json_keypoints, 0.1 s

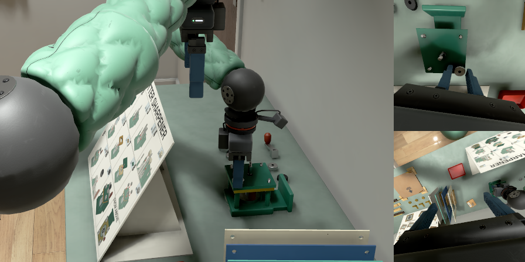R 722 -85 442, 0 0 -100, 0 100 0, 110. L 842 160 97, 0 0 -100, -12 -99 0, 32. Camera 646 -1041 845, 8 88 -46, 100 -7 2
{"right": {"points": [722.1, -84.7, 562.3, 721.8, -149.9, 442.4, 721.9, -19.9, 442.2]}, "left": {"points": [841.8, 159.1, 216.5, 838.7, 133.9, 96.4, 844.9, 185.2, 96.6]}}

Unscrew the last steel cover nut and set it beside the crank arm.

{"right": {"points": [722.2, -84.7, 562.8, 721.9, -149.9, 442.9, 721.9, -19.9, 442.6]}, "left": {"points": [842.1, 158.9, 216.6, 834.8, 141.9, 96.6, 849.5, 176.5, 96.7]}}
